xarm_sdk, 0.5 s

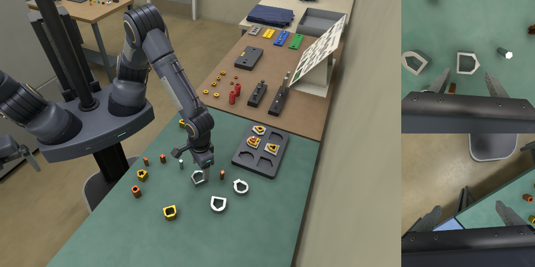R 352 -274 240, 0 0 -100, 0 100 0, 110. L 505 231 68, 0 1 -100, -99 10 0, 70. Base. Camera 950 -57 807, -58 38 -72, 55 83 -1
right.set_servo_cartesian([351.8, -273.9, 239.6, 179.9, -0.1, -180.0])
right.set_gripper_position(850)
left.set_servo_cartesian([505.3, 231.2, 67.9, -180.0, 0.4, -96.0])
left.set_gripper_position(540)
base.move(0.0, 0.0, 0.0)

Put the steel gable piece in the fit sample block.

right.set_servo_cartesian([352.3, -273.3, 239.5, 180.0, -0.1, -180.0])
left.set_servo_cartesian([503.7, 224.4, 51.0, -180.1, 0.1, -96.0])
base.move(0.1, -0.1, 0.0)
